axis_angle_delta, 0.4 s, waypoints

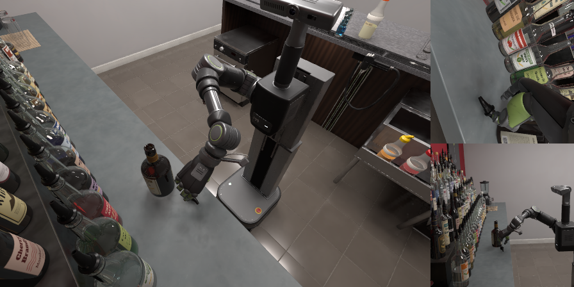R 565 71 59, 11 -32 -94, 95 31 1, 19, tips 17 28 112, 17 76 113, 6 50 70, -12 46 63, -26 44 58. Camera 723 324 650, -45 -45 -77, -73 68 3

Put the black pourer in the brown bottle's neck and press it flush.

position: 0.2 -0.5 -3.6; rotation: 0.91 -0.28 0.31 0.2; gripper: 2.6; thumb: 0.0 -0.5 0.1; index: 0.0 0.2 0.0; middle: 0.0 0.0 0.1; ring: 0.0 0.0 0.0; little: 0.0 0.0 0.1
